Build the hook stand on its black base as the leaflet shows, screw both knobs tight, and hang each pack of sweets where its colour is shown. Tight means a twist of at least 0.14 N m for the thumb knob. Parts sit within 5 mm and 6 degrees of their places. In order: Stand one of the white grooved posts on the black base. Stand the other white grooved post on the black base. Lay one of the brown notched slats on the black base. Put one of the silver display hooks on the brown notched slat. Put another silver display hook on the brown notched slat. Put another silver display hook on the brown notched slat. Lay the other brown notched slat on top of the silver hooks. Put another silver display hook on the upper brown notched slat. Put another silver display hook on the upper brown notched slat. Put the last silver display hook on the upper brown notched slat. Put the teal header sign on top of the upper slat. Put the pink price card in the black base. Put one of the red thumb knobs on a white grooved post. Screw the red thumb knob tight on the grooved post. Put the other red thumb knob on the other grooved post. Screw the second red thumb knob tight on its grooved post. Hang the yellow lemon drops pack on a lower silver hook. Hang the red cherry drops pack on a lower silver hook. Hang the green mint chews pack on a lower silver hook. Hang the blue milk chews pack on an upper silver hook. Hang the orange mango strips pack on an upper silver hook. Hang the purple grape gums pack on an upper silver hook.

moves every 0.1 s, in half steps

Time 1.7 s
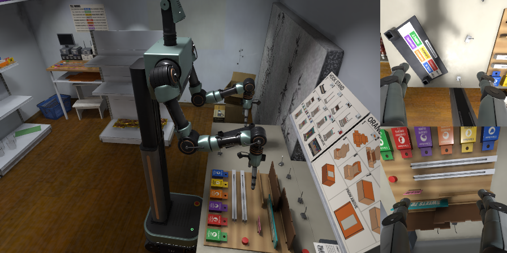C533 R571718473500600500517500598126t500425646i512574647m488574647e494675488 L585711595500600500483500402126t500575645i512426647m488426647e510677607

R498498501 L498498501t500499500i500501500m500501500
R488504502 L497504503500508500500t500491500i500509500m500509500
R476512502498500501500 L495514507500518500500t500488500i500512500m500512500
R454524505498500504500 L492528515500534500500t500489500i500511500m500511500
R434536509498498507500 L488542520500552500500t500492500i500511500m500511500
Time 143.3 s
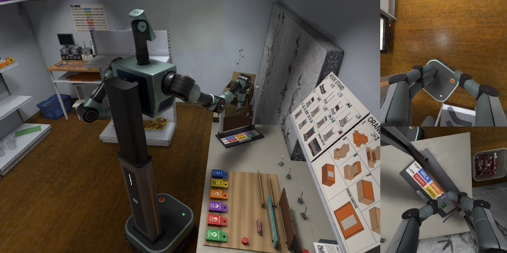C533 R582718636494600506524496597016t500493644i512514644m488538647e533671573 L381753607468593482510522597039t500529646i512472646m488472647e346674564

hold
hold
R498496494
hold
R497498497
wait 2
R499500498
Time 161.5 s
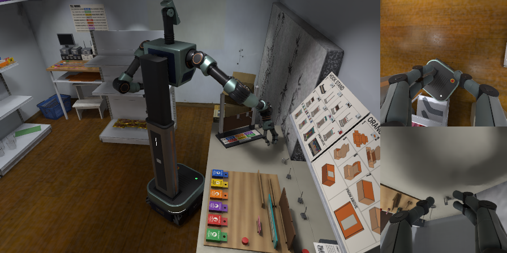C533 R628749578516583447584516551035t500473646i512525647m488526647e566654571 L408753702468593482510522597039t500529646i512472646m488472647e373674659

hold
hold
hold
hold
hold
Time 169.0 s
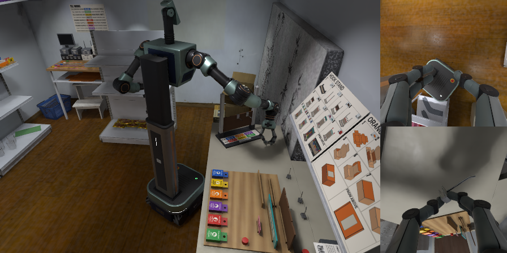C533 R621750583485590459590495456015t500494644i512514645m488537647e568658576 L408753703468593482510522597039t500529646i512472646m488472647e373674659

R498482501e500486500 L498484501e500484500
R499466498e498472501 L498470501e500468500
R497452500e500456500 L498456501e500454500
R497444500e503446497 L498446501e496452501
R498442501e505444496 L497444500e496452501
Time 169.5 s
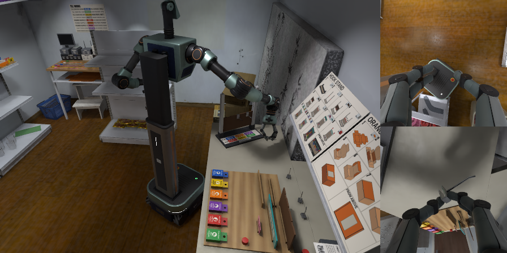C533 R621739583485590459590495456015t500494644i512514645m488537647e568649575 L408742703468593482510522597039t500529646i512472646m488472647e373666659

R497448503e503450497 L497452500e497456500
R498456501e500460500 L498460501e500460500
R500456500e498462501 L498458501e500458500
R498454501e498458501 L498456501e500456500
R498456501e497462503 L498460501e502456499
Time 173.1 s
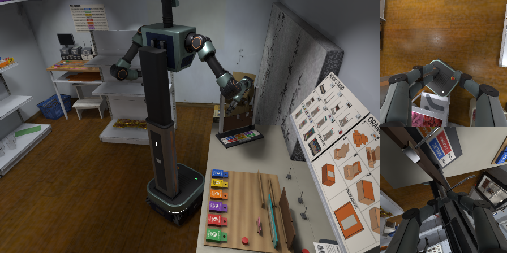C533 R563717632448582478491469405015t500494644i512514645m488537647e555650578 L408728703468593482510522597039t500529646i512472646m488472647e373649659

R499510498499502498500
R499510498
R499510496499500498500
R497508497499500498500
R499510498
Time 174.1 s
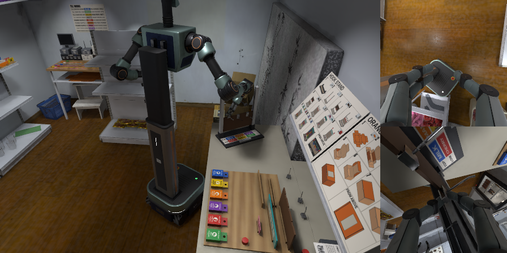C533 R563722631448583478490468406015t500494644i512514645m488537647e552653579 L408728703468593482510522597039t500529646i512472646m488472647e373649659

R497502505
R498506501
R500508500
R498508501
R498510501
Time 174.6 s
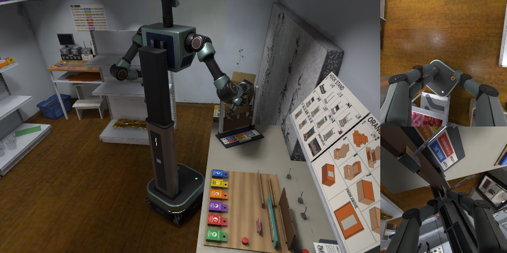C533 R562724632448583478490468406015t500494644i512514645m488537647e550655581 L408728703468593482510522597039t500529646i512472646m488472647e373649659

R498510501
R500510500
R500508500
R498508501
R498510501
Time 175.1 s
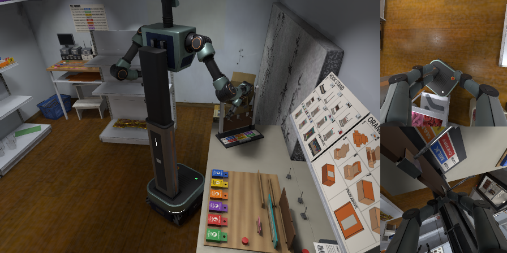C533 R562727632448583478490468406015t500494644i512514645m488537647e549657582 L408728703468593482510522597039t500529646i512472646m488472647e373649659

R500510500
R500510500
R498506501
R498498501
hold
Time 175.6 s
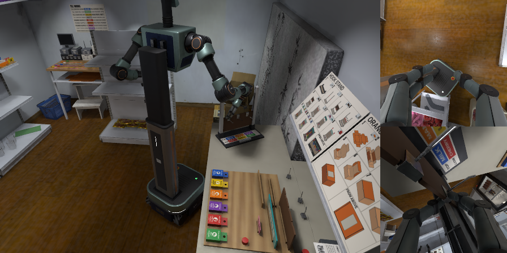C533 R562728632449583478490468406015t500494644i512515645m488537647e548658583 L408728703468593482510522597039t500529646i512472646m488472647e373649659

hold
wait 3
Rt500507497i500489496
Rt500503499i500495498
Rt500499500i500501500
Rt500498500i500502500m500502500
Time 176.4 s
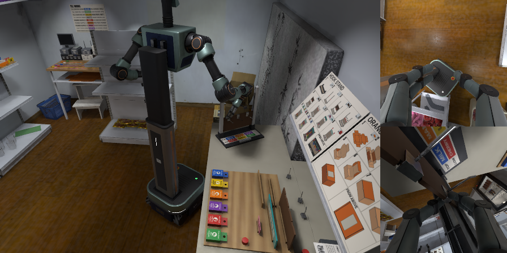C533 R562728632449583478490468406016t500494644i512516645m488537647e548658583 L408728703468593482510522597039t500529646i512472646m488472647e373649659

Rt500497500i500502500m500504500
Rt500496500i500503500m500505500
Rt500487501i500508501m500506500
Rt500483501m500502500
Ri500505501m500498500
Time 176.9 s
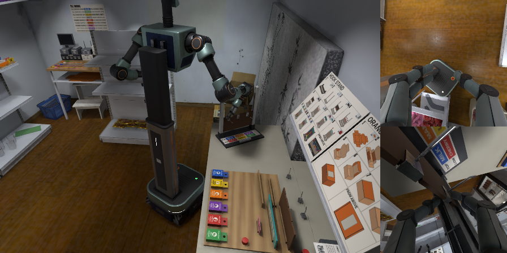C533 R562728632449583478490468406034t500482645i512523645m488543647e548658583 L408728703468593482510522597039t500529646i512472646m488472647e373649659

Rt500492500m500495500
Rt500496500i500501501m500493500
Rm500493500
Rm500493500
Rm500493500
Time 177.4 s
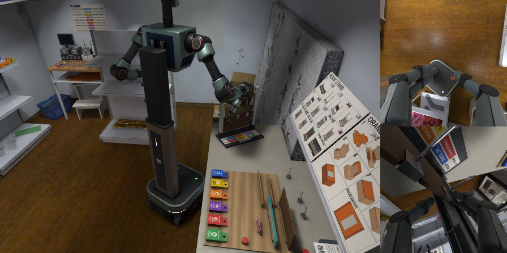C533 R562728632448583478490468406040t500473645i512526647m488535647e548658583 L408728703468593482510522597039t500529646i512472646m488472647e373649659

Rm500493500
Rm500493500
hold
hold
hold
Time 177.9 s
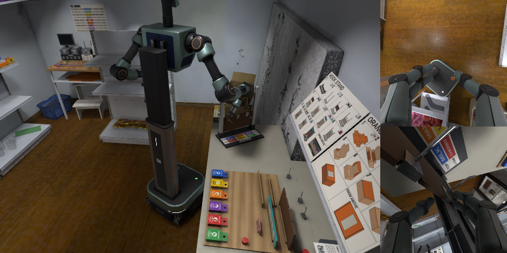C533 R562728632448583478490468406036t500473645i512526647m488527647e548658583 L408728703468593482510522597039t500529646i512472646m488472647e373649659

hold
R500498500
R500490500
R497480500
R497468500
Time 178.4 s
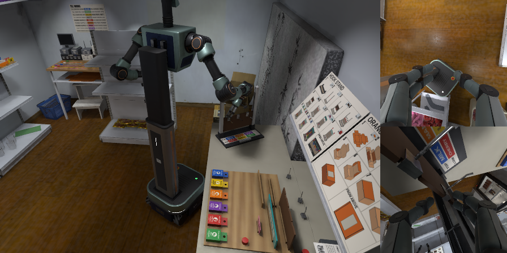C533 R562726632449583478490468406036t500473645i512526647m488526647e549657582 L408728703468593482510522597039t500529646i512472646m488472647e373649659

R498460501
R500462500
R500468500
R498480501
hold
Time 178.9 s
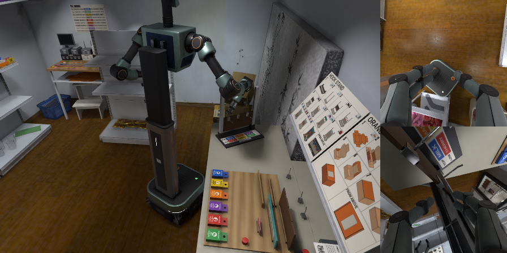C533 R562718632449583478490468406036t500473645i512526647m488526647e554651578 L408728703468593482510522597039t500529646i512472646m488472647e373649659

hold
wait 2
R500500500
R502500499
hold
hold
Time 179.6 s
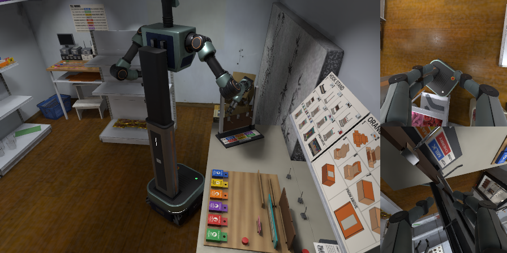C533 R563718632448583478490468406036t500473645i512526647m488526647e554651578 L408728703468593482510522597039t500529646i512472646m488472647e373649659

R508496491502490496500t500501500i500498500m500498500
R519494479504480492500t500505500i500495500m500494500
R533488464505466488500i500495500
R548486454507452486500t500505500
R560484450508440488500t500504499i500497499m500496499
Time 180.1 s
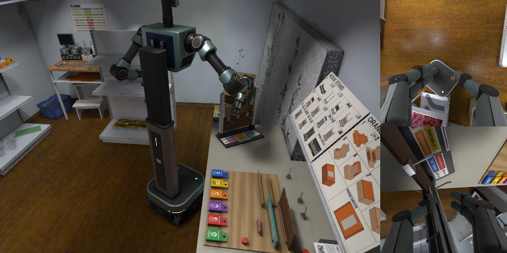C533 R572716623464588469515473405025t500478645i512521647m488521647e559642574 L408728703468593482510522597039t500529646i512472646m488472647e373649659

R572484449508430491500t500501500i500499500m500499500
R583488453506428495500
R594492457506430500500
R600496457505434509500
R602500456506436516500
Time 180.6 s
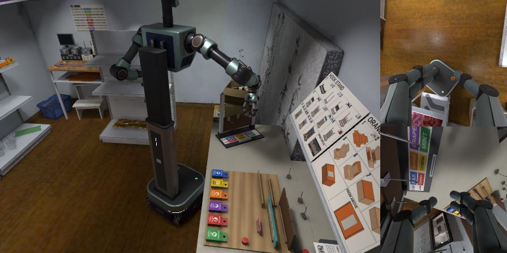C533 R596714610486590459569479431024t500479645i512520647m488520647e568627572 L408728703468593482510522597039t500529646i512472646m488472647e373649659

R591504459508438525500
R583504462509438532500
R556506474510446533500
R531504484510454528500
R515502493508466522500
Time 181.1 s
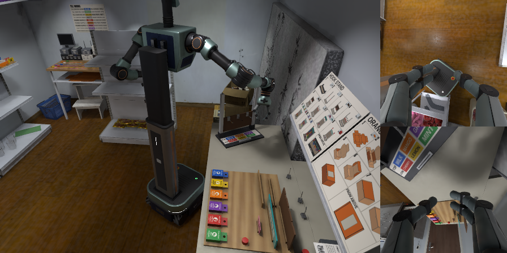C533 R613716602482590460595507471024t500479645i512520647m488520647e569632576 L408728703468593482510522597039t500529646i512472646m488472647e373649659

R509500498507478515500
R501500502504488507500
hold
hold
hold
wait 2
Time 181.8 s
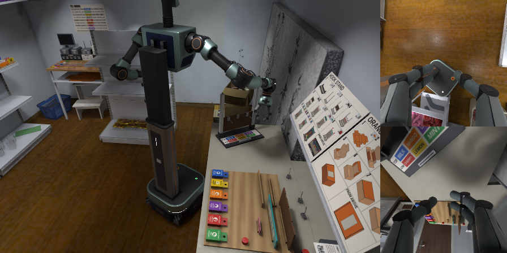C533 R613716602480590460597512478024t500479645i512520647m488520647e569634577 L408728703468593482510522597039t500529646i512472646m488472647e373649659

R497496500
hold
hold
hold
B499499500
B495497500
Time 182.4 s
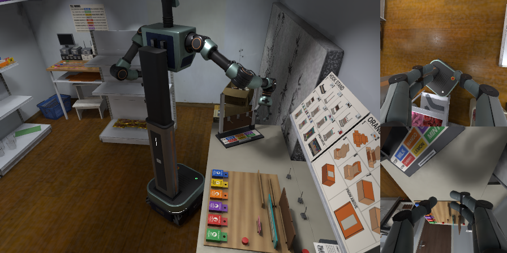C533 R613716602480590460597512478024t500479645i512520647m488520647e569633577 L408728703468593482510522597039t500529646i512472646m488472647e374649659

B489494500
B482490500
B477487500
R496498493 B471483501
B466480501
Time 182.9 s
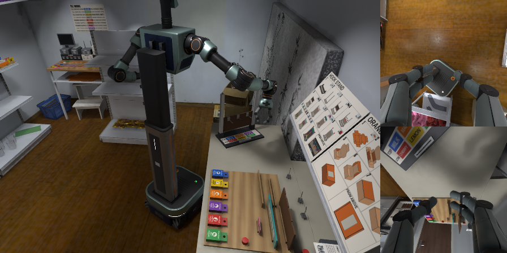C533 R612716591480590460597512479024t500479645i512520647m488520647e568633566 L406728692468593482509522597039t500529646i512472646m488472647e372649648

B461477500
B456475500
B452472501
B449471501
B445468500
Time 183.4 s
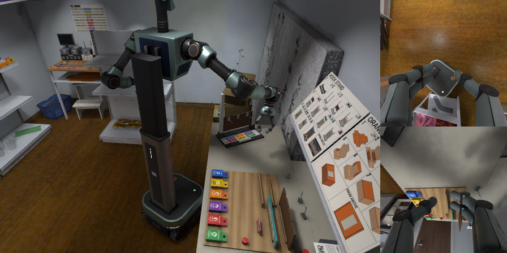C533 R608716564480590460597512479024t500479645i512520647m488520647e564633539 L402728664468593482509522597039t500529646i512472646m488472647e368649620

B442467500
B440465501
B437464501
B435462501
B436463501
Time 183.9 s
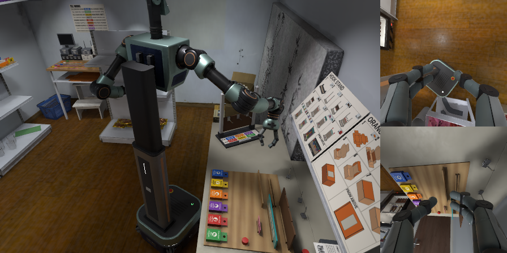C533 R603716527480590460597512479024t500479645i512520647m488520647e559633502 L397728627468593482509522597039t500529646i512472646m488472647e363649583

B436463501
B436463501
B438464501
B438464500
B442467500
